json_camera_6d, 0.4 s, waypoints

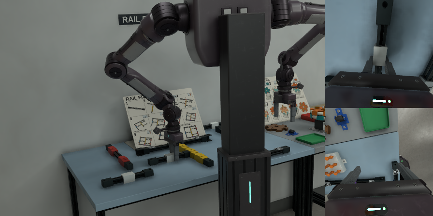R 598 43 1777, 6 98 21, 35 18 -92, 110. L 57 230 1701, 6 98 21, -43 -17 89, 30. Base. Camera 602, -6 -98 -21
{"right": {"position": [0.598, 0.043, 1.777], "rotation": [0.936, -0.124, 0.330, 0.348, 0.177, -0.921], "gripper": 0.110}, "left": {"position": [0.057, 0.230, 1.701], "rotation": [-0.902, 0.139, -0.408, -0.428, -0.166, 0.889], "gripper": 0.030}, "base": [0.000, 0.000, 0.000]}

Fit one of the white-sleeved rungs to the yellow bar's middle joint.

{"right": {"position": [0.598, 0.044, 1.777], "rotation": [0.936, -0.124, 0.330, 0.348, 0.178, -0.921], "gripper": 0.110}, "left": {"position": [0.067, 0.228, 1.706], "rotation": [-0.902, 0.140, -0.407, -0.427, -0.165, 0.889], "gripper": 0.029}, "base": [0.000, 0.000, 0.000]}
